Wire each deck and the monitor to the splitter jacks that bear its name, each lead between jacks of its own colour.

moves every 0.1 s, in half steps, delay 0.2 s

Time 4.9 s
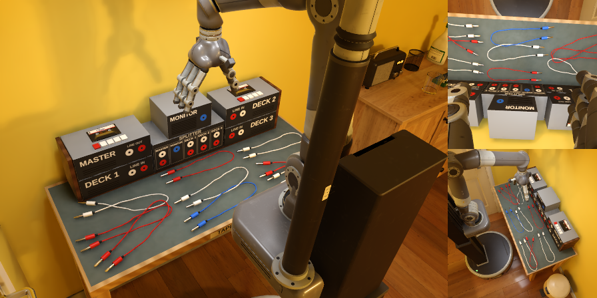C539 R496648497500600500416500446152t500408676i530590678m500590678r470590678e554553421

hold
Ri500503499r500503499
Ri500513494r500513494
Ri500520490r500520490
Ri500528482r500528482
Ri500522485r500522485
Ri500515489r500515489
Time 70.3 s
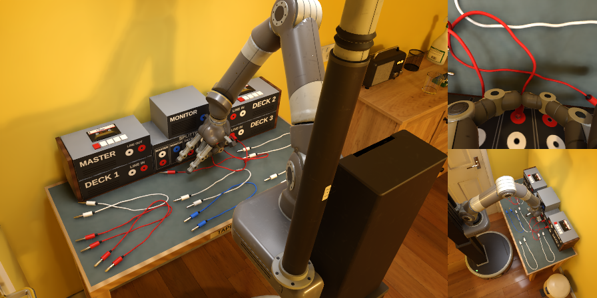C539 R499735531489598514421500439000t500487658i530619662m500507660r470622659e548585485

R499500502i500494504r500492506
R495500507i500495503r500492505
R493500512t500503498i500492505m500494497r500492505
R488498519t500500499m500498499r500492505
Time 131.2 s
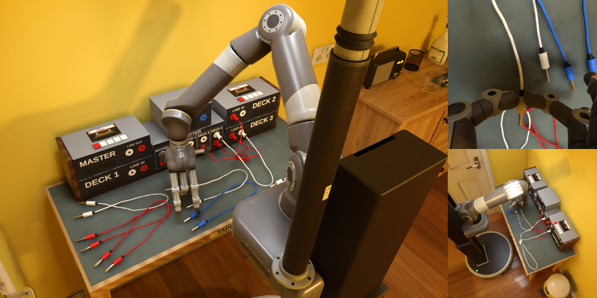C539 R471734486502599489514489402005t500484657i530596675m500512660r470604672e541596493

R438488498504568502500t500516490m500475482r500498501
R437486500504568500500m500474482
R438486498503568499500t500517489m500472480r500497501
R436488498503568499500t500518489r500498501
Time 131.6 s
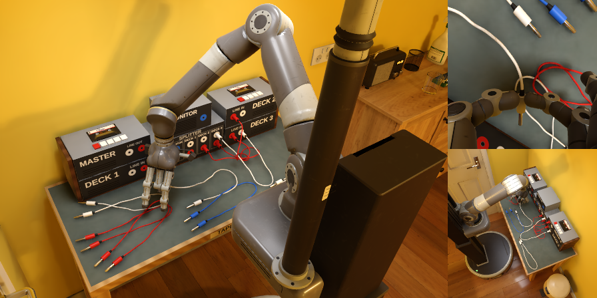C539 R457732486497600492462492408005t500484657i530595676m500512660r470602673e531594489

R437488500503568499500r500498501
R445494503503558499500r500497501
R456508508503540499500
R469518511502522501500
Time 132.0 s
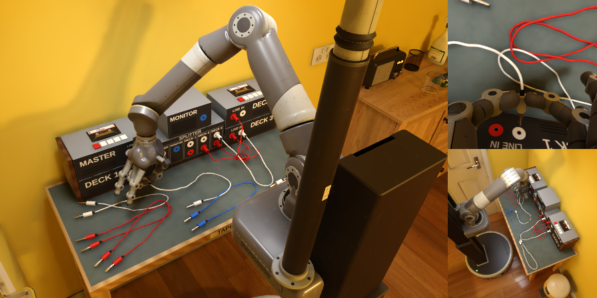C539 R444729486496600496422494437005t500485658i530595676m500513660r470599675e520594483

R482520512502510501500i500499501m500471479r500497501e485522509
R493516508e495518511
Rt500516490m500473481e498506504
Rt500513492i500496502m500477485r500496502
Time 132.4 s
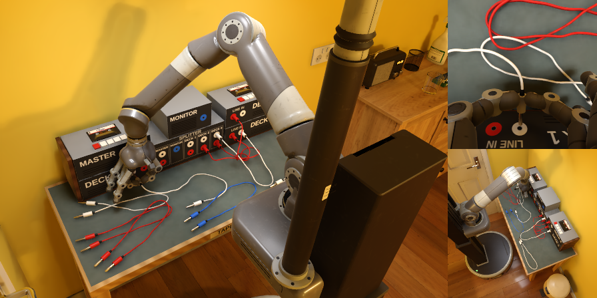C539 R439733488496600497416495446005t500485658i530595676m500513660r470595676e515599484

R502498501t500510494i500494502m500482489r500494502
Rt500508496i500496501m500485491r500496501
Ri500500499r500501500
R500500500i500503499
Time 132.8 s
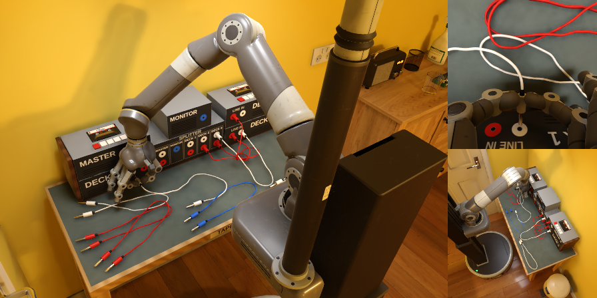C539 R439733489496600497416495446005t500484658i530590678m500513661r470590678e515598484

R497502503
R494502508498500499500i500503499r500502499
R495502511
R495500511
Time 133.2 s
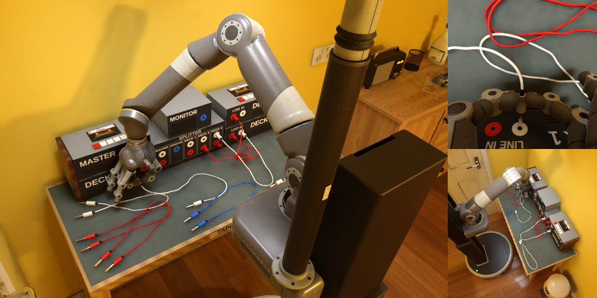C539 R438734489496600497416495446005t500484658i530593677m500513661r470593677e515599485

R494500508
R494500508504500502500
R494502508507500505500
R495500507510500506500
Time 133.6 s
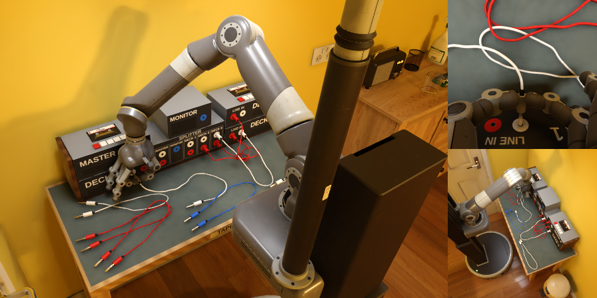C539 R437734491496600497416495446005t500484658i530594676m500513661r470594676e515600485

R497500507512502507500
R497498507510502506500
R496498505
R494498508501496503500t500509495m500483490
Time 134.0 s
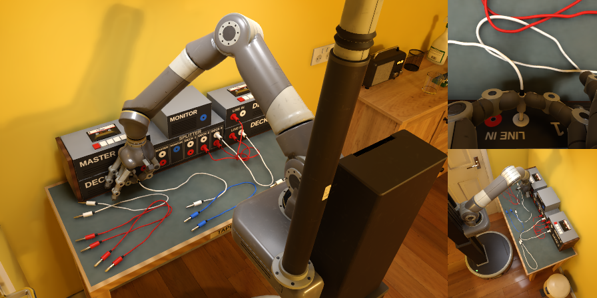C539 R436734493491599505416495446005t500484658i530594676m500513661r470594676e514597482

R495498511499492502500t500511493m500481487
R495498511500494500500t500513492m500478485
R494498508502496501500t500515491m500476483
Rt500516490m500473481
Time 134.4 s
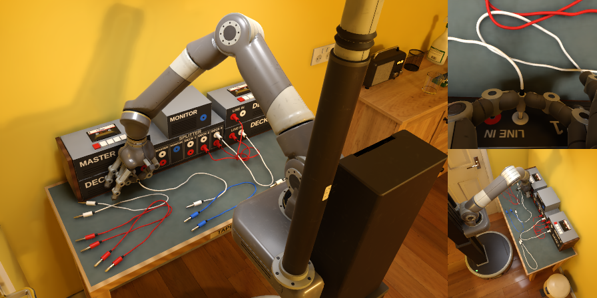C539 R436734494490599505418495443005t500484658i530594676m500513661r470594676e514598483

Rt500518488m500471478
R497498503500500500500t500517489m500472480
Rt500509495m500485491
R497498503502498501500t500499500m500499500
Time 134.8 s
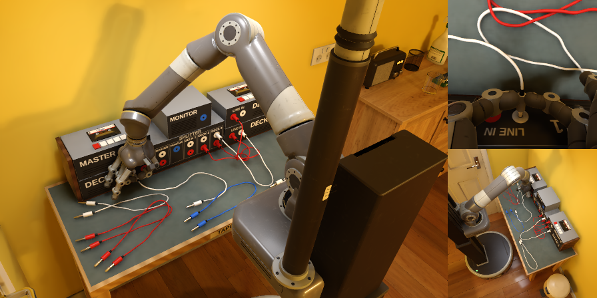C539 R435734494490599505418495442005t500484658i530594676m500513661r470594676e514598483

R498498504505496504500t500498500m500502500
R498498504505496504500t500497500m500503500
R501500503505496504500t500496500m500504500
R502502501507496505500t500495500i500510495m500507500r500510495
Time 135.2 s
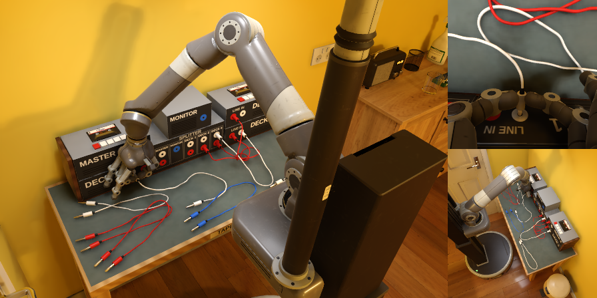C539 R435734495488599507420495441008t500482658i530594676m500514661r470594676e514597482

R502500494507496505500i500517491m500505500r500517491
R506498485i500517491m500503499r500517491
R511500483i500516490r500516489
R513500484t500500499i500514489r500515489
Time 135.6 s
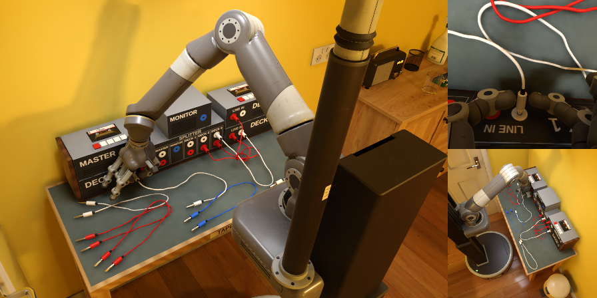C539 R435734494485598511421495439018t500478658i530605671m500520661r470606671e514595480

R510500487i500512491r500512491
hold
Ri500504497r500502498
Ri500501499r500502498
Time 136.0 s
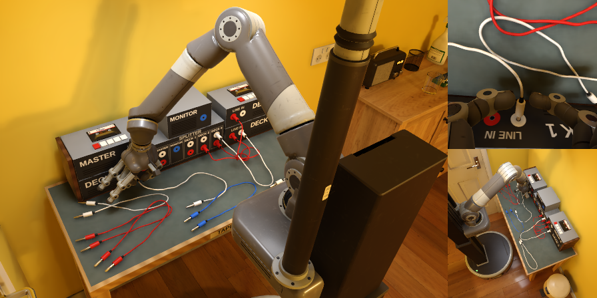C539 R438734491485598511421495439018t500478657i530623658m500520660r470623658e514592478

Rm500499500r500502498
Rt500505500m500495500
R499500502
Rm500495500
R499500502t500503500m500495500
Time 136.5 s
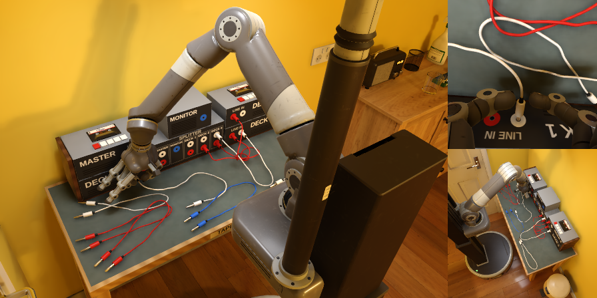C539 R438734491485598511421495439015t500480657i530624657m500518660r470622660e514593478

R497500501t500503500m500495500
Rt500503500m500495500
R499500502t500504500m500495500
Rt500504500m500496500
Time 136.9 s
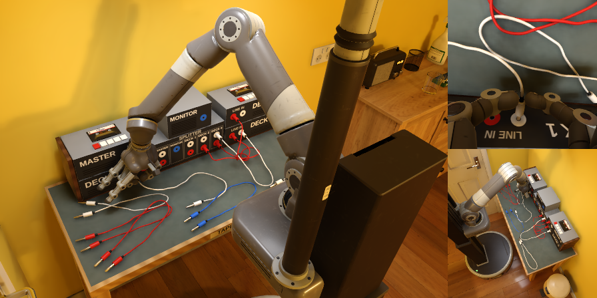C539 R437734492485598511421495439005t500484658i530624657m500512660r470622660e514593478

R498500506t500504500m500497500
R494500510t500500499m500498498
R489500517t500502498i500496503m500494496r500501499
R484498524t500503497i500493506m500491494r500496503
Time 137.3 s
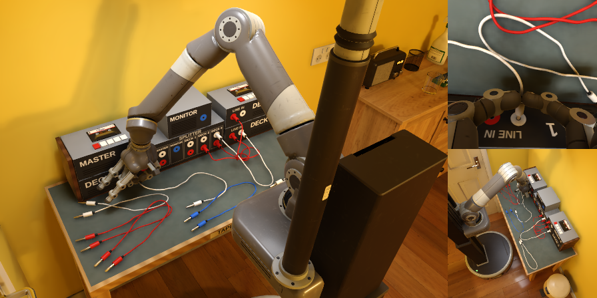C539 R437734492485598511421495439000t500486658i530624657m500510661r470622660e514593479

R482496527t500504497i500493506m500491495r500492506
R481494531i500492506r500492506
R485498526i500492506r500495504
R490496520t500505498i500492506r500498501
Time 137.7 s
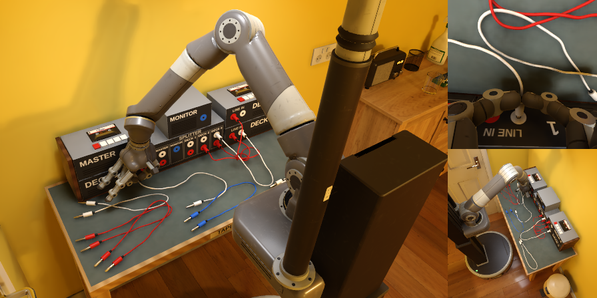C539 R435734495485598510421495439000t500486657i530618663m500509660r470613667e514595480

R491496518i500492505
R492498514i500492505
R496498509i500492505r500496502
R498498506i500492505r500494504
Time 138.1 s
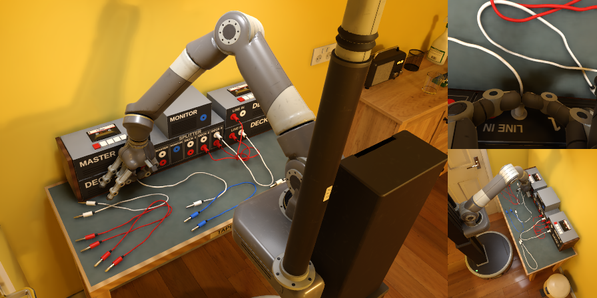C539 R435734495486598510421495439000t500486657i530608669m500509660r470608670e513595480

R498500504
Ri500496502r500495503
Rr500499500
hold
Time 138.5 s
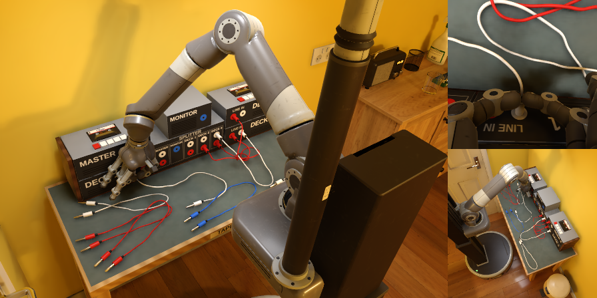C539 R435734495485598511421495439000t500486658i530600675m500510660r470603673e513595480

Ri500499500r500499500
R501500503t500502499m500496498r500499501
Rt500499500i500501500m500501500r500499501
R502500501t500498500i500501500m500502500
R503498499t500497500m500503500
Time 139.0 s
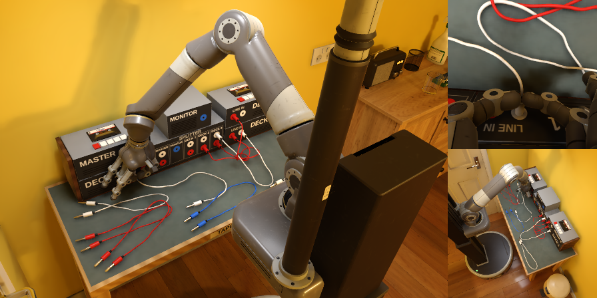C539 R435734495485598511421495439000t500486658i530598675m500510660r470601674e514595480

R504492495t500495500m500504500
R506480492t500491500i500508495m500510500r500508495
R507470483500492500500t500487501i500514491m500514500r500513491
R505464472498482499500t500490501i500519487r500518488
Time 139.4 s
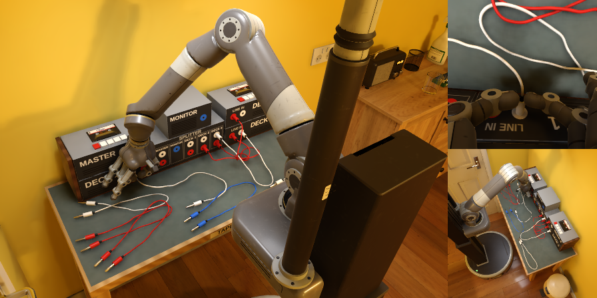C539 R436732494485598511421495439010t500481658i530600674m500514660r470602674e515593479

R498472462499468497500t500494500i500516489r500514490
R494488452497452497500i500512491r500511491
R490500440495438496500i500507494r500506494
R488504435495428496500i500503497r500504496
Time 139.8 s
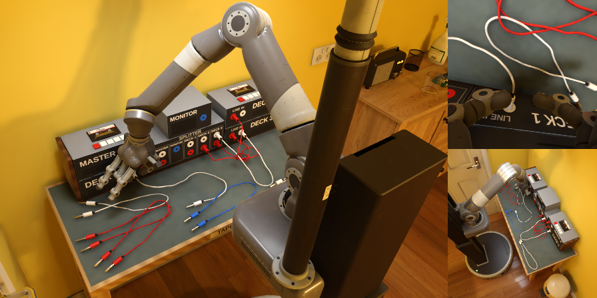C539 R436726486484599506439495421030t500472658i530621660m500526660r470620661e518590479

R486504429498424495500i500504496r500503497e495530524
R484504429498426495500i500503497
R485506427498426495500
R486508427499424493500
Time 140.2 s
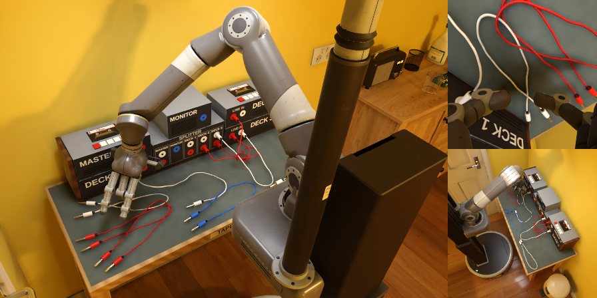C539 R433727470488599496490495401031t500472658i530620661m500526660r470624657e517596483

R485506427500424494500i500503497
R485506427502424494500i500503497
R485506425502424494500
R485506425502426494500i500503497
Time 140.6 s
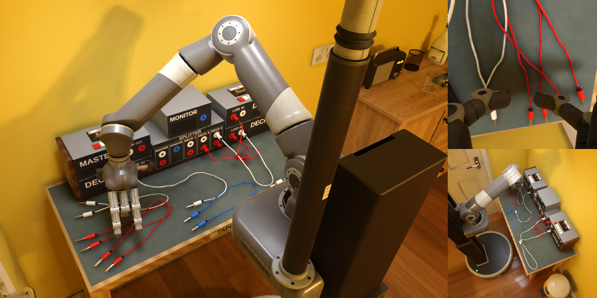C539 R430728454497600491547494412031t500472658i530618662m500526660r470624657e509601482

R485506427502426496500i500503497
R485506425503424497500e454520470
R488504430505430498500e455518467
R489504442505440498500
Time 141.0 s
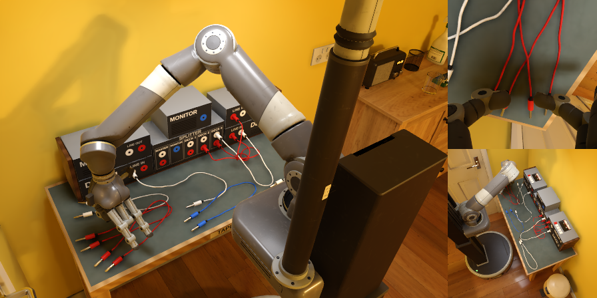C539 R427730437504600494588493453031t500472658i530616665m500526660r470624657e498606476

R491504453503452499500i500506495
R495502465503466499500
R498500480502480501500
R499500493i500505496
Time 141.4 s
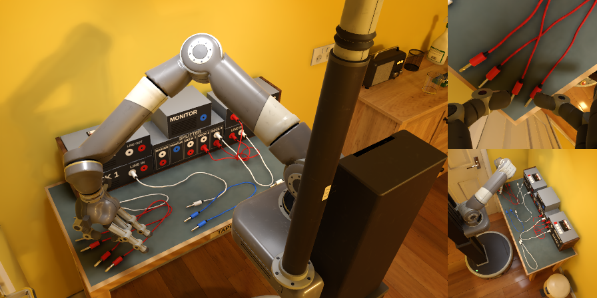C539 R425731426507600499599493489031t500472658i530617664m500526660r470624657e491608469

Ri500505496
Ri500505496
Ri500505496
R500510500
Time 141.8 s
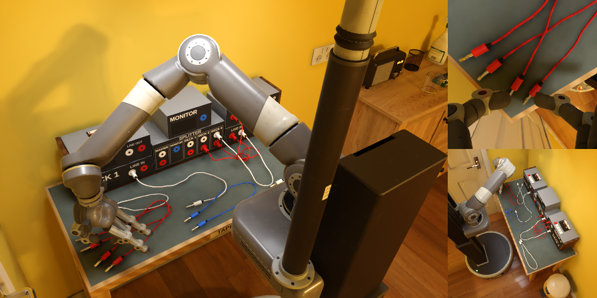C539 R424731425507600500599493492031t500472658i530622660m500526660r470624657e491607468

R500524500500498500500
R499538502498496499500
R499546502498496499500i500502498
R500544500500496500500
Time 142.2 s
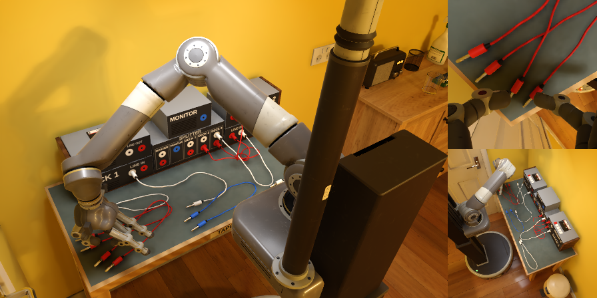C539 R424736426507600499600493494031t500472658i530623659m500526660r470624657e489611469

R500536500
R500528500
R500520500
R500510500i500503497
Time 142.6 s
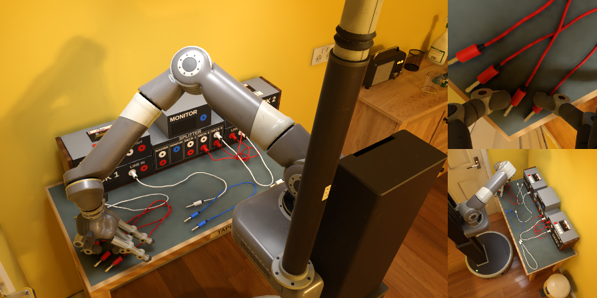C539 R424744426507600499600493495031t500472658i530623659m500526660r470624657e486616468

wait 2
R502500501t500501500i500502498m500499499
Rt500505500m500494499
Rm500495500
Rm500495500
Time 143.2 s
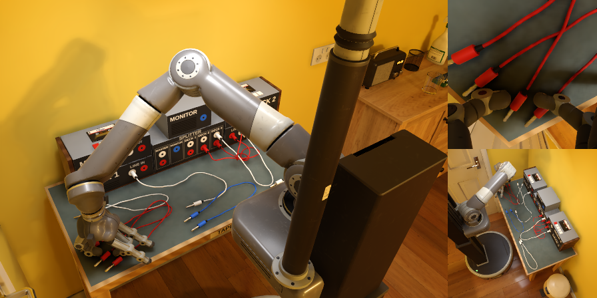C539 R424746426507600499600493495030t500472658i530622659m500526660r470624657e486617468

Rt500503500m500495500
Rt500503500m500495500
Rt500503500m500495500
Rt500504500m500495500
